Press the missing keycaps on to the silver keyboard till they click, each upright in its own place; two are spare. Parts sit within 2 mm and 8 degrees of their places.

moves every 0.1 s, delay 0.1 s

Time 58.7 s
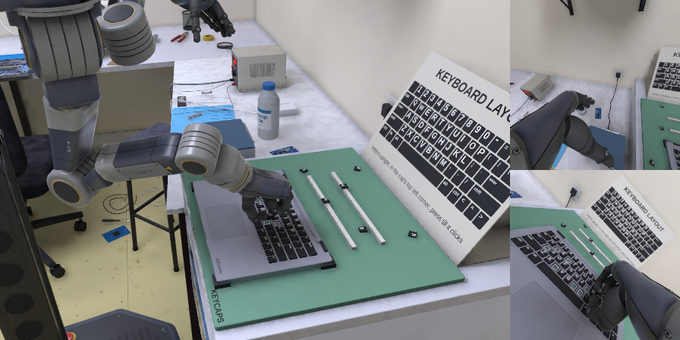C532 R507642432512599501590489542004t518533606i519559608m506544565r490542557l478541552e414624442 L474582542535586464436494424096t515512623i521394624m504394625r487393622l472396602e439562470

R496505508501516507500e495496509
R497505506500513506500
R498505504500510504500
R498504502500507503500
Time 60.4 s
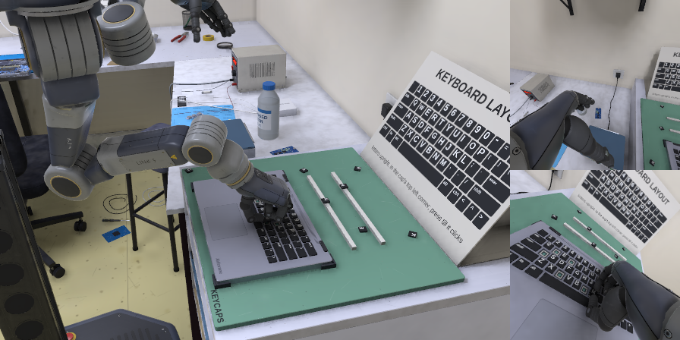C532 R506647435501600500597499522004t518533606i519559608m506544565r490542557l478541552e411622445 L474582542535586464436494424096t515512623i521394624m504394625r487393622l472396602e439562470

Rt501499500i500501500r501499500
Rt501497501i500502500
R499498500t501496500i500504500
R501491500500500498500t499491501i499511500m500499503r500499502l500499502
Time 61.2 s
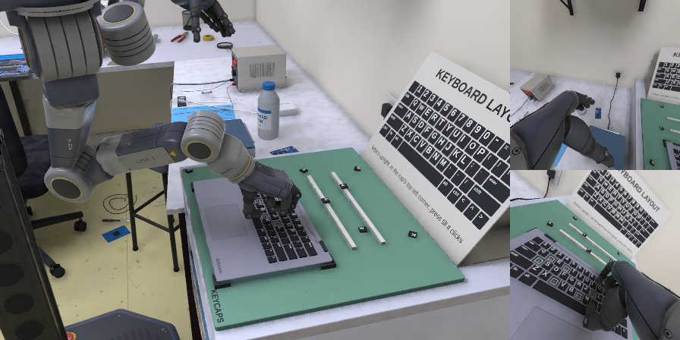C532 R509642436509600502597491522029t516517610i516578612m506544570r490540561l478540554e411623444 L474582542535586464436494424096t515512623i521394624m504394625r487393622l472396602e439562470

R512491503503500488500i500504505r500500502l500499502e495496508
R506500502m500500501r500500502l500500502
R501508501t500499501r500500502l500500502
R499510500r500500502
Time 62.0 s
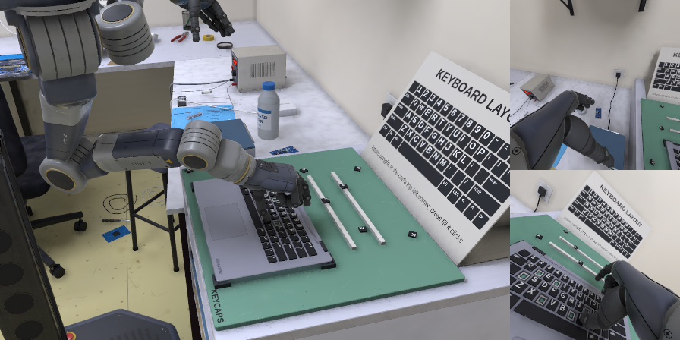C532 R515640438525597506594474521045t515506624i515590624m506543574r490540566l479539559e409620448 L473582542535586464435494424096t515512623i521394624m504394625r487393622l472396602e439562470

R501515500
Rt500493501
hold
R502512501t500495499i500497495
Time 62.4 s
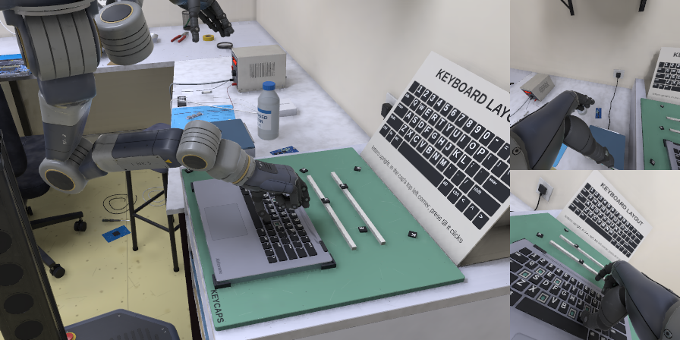C532 R514641438524597505595476521043t516508623i515590624m506543574r490540566l478539560e409621448 L473582542535586464436494424096t515512623i521394624m504394625r487393622l472396602e439562470

R502505501t500502493i501488483
R504496501501500497500t501507484i501489484
R510488500502503494500t501509485i501490489e502499502
R515485498502507493500t500510490i501490497e506501500
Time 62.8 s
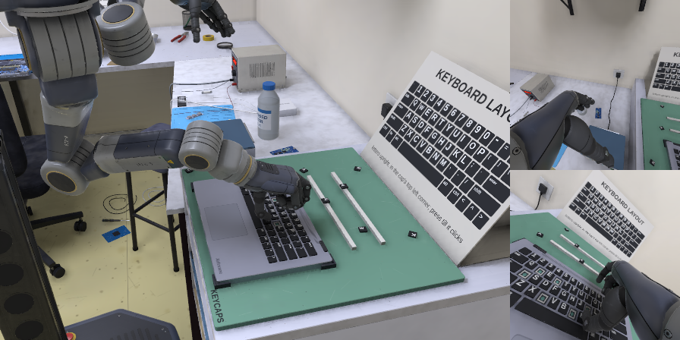C532 R516641438524597506595475521034t516511617i516578610m506543574r490540566l478539560e409621447 L474583542535586464436494424096t515512623i521394624m504394625r487393622l472396602e439562470

R525488495503510492500t500509497i501490500e510506486
R536492493503512491500t501510499i501495500e516511469
R544495492504513491500t500504499i500499499e523514451
R547498492504513492500t500497500i500498500e532513434
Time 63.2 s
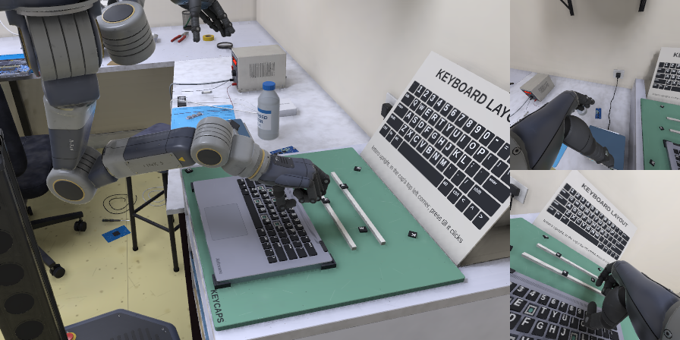C532 R527636436535594505593465507017t516523607i517568608m506543574r490540566l478539560e414624441 L474582542535586464436494424096t515512623i521394624m504394625r487393622l472396602e439562470

R544501493504512495500t500498500e540506424
R540502493504512497500t501502500e546496433
R540501494504511500500e553489450
R543502493503512505500i500498499e563481462
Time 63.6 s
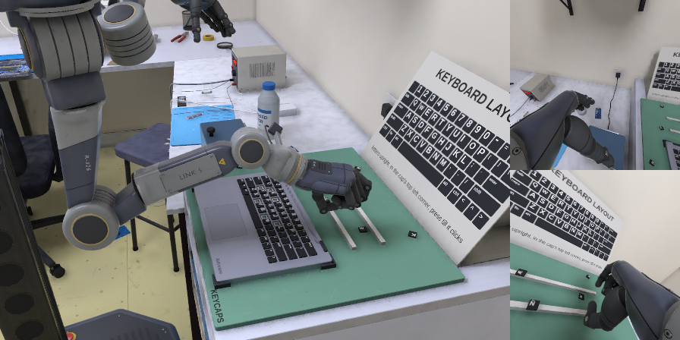C532 R547636433542591504590459488016t517523607i517566608m506543574r490540566l478539560e431627411 L474582541535586464435494424096t515512623i521394624m504394625r487393622l472396602e439562470

R544503494503512509500t500508497i501491496m500500498r500500498l501501498e568475474
R539503495502511512500t500501500i500499500m500500501r500500501l501500500e563472486
R532505495502509515500t500500501i500502501m500500501r500500501
R527505496501508516500i499505502r500500501l500500501
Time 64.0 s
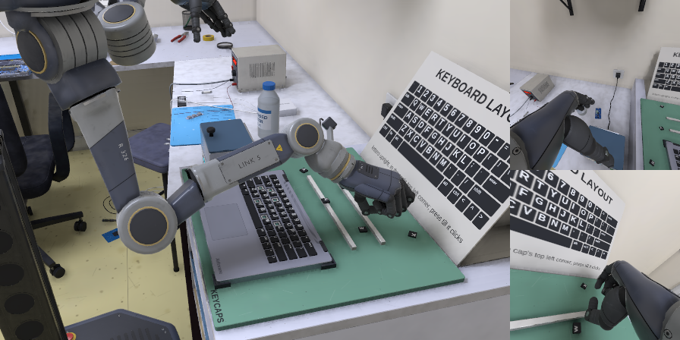C532 R566639430530595501591471470007t517530605i518561606m506543573r490540565l479539559e459617399 L474582541535586464436494424096t515512623i521394624m504394625r487393622l472396602e439562470

R522505497500507515500
R516505498500505513500
R511505499500504510500
R506504500500503507500
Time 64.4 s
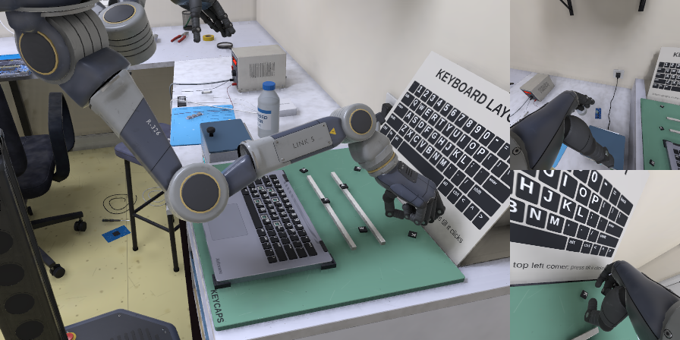C532 R576642429508600500592493461012t517527607i517566608m506543574r490540566l479539560e477605402 L474582542535586464436494424096t515512623i521394624m504394625r487393622l472396602e439562470

R502503500500502504500
hold
R498500500
hold
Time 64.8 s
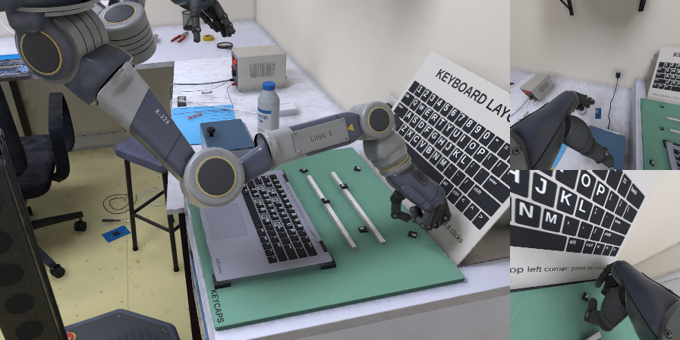C532 R577644429500600500591500458012t517527607i517566608m506543574r490540566l479539560e482601405 L474582541535586464436494424096t515512623i521394624m504394625r487393622l472396602e439562470

hold
R499499500
hold
R499502500
R498509501500498500500
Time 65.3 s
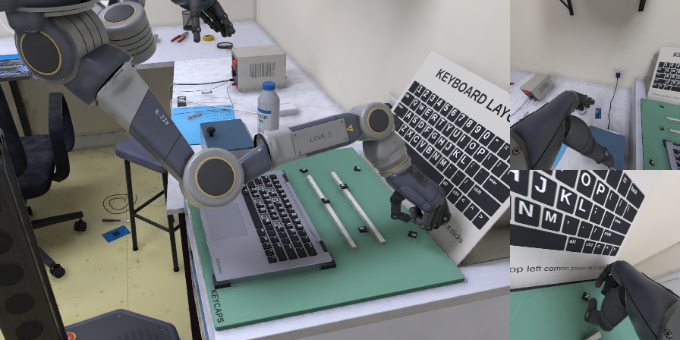C532 R577644428500600500591500458012t517527607i517566608m506543574r490540566l479539560e482601405 L474582541535586464436494424096t515512623i521394624m504394625r487393622l472396602e439562470

R498514502
R499513502500499500500
R499509501
R498505501
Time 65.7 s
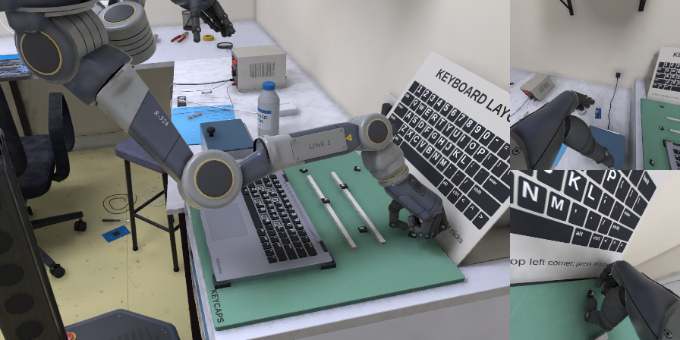C532 R577650429500600500591500459012t517527607i517566608m506543574r490540566l479539560e481602406 L474582541535586464436494424096t515512623i521394624m504394625r487393622l472396602e439562470

R498503501
hold
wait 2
Rt500505499i500495500
hold
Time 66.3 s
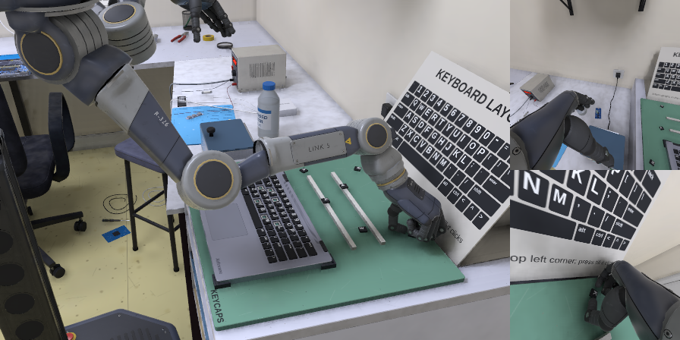C532 R577651429500600500591500459012t517527607i517566608m506543574r490540566l479539560e480603406 L474582541535586464436494424096t515512623i521394624m504394625r487393622l472396602e439562470

Rt500505500i500495500
Ri501495500
Ri501495500
Rt500501500i501495500
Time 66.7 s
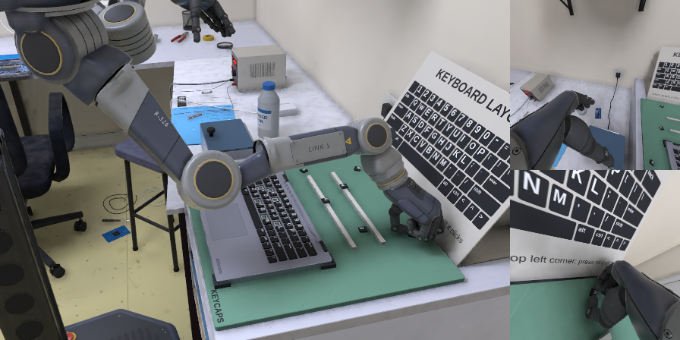C532 R577651429500600500591500459004t517533607i518560608m506543574r490540566l479539560e480603406 L474582541535586464436494424096t515512623i521394624m504394625r487393622l472396602e439562470

Rt500499499i500499499
Rt501502498i500497498m500500497r500500498l500500498
R499497500t501503497r500500497l501500497
R499494500t501505498i501496498m500500497r500500497
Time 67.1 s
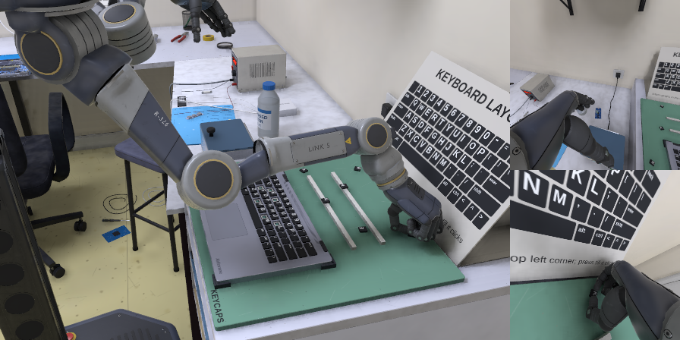C532 R577651429500600500591500459004t517532607i518558608m506543574r490540566l479539559e480603406 L474582541535586464436494424096t515512623i521394624m504394625r487393622l472396602e439562470

R498491500500499499500t500504498m500500497r500500497l501501497
R496491501500496497500m500500497r500500497
R494493501500493495500m500500497l500500498
R491493500499490493500m500500497r500500497l500500498e483511486
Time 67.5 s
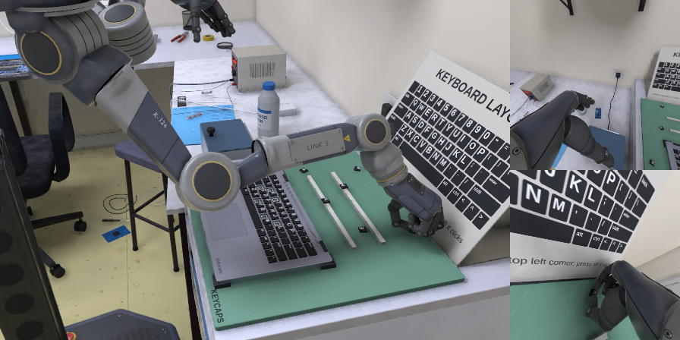C532 R577648429502600500592498462003t518533607i519559608m507544570r490540562l479540555e479604405 L474582542535586464436494424096t515512623i521394624m504394625r487393622l472396602e439562470

R487493501499488491500e477514485
R484493502499487490500m500500497r500501498l500501498
R482494502498486489500
R482495502498485489500
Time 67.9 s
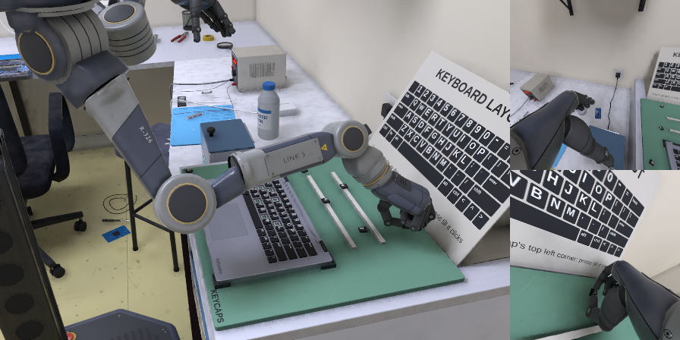C532 R573646429515599500597486479003t518533607i519559608m507544566r490540559l479540553e469610399 L474582541535586464435494424096t515512623i521394624m504394625r487393622l472396602e439562470

R481495502497484490500m500501499r500501499l500501499
R481496502496484491500
R480496502496485491500
R480496502496485492500e473506492
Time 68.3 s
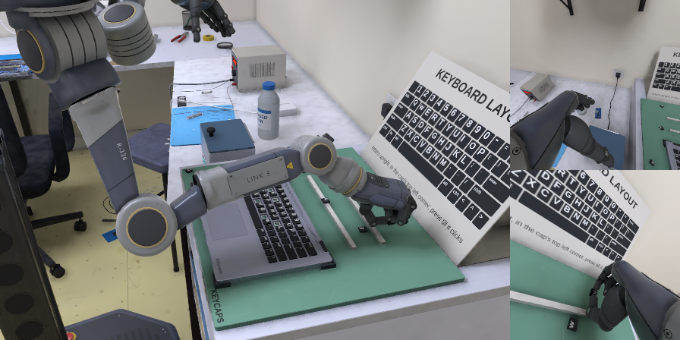C532 R565644430530595501595470503004t518533607i519559608m507544564r490541558l478541552e455617396 L474582541535586464435494424096t515512623i521394624m504394625r487393622l472396602e439562470

R479496503495484493500
R479497502494484494500
R478497502494484495500
R478497502493483496500
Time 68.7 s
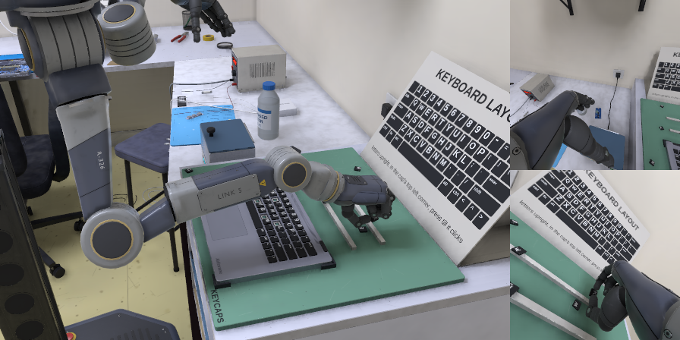C532 R557642431540592502588461527004t518533607i519559608m507545564r490542558l478541552e443619392 L474582541535586464435494424096t515512623i521394624m504394625r487393622l472396602e439562470

R479497502493483498500
R478498502493483500500e497478464
R478499502492483500500e501473462
R478499502492483500500
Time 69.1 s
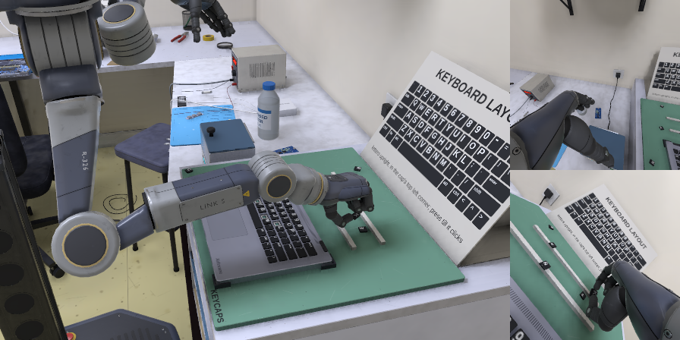C532 R549641432544590503578461549004t518533607i519559608m507545564r490542558l478541552e438614381 L474582541535586464435494424096t515512623i521394624m504394625r487393622l472396602e439562470

R478498502493483501500
R478498502493483502500
R478499503493483503500
R479499503493484503500
